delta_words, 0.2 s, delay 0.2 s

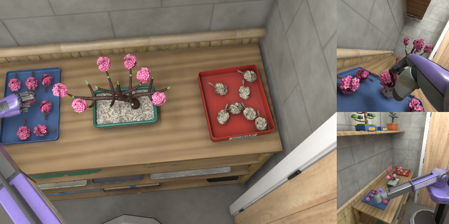R -542 1215 573, 40 79 46, 84 -52 18, 40, tips 15 16 122, 24 71 123, 6 72 123, -8 28 65, -17 31 57. Base. Camera 2053, 0 92 39, 100 0 0

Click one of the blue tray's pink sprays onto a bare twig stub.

R right 55 up 73 away 23 tipnear 29 ccw 4 tipright 14 close 15t502521495i499489498m500490497r500500499l501500501 B500500500
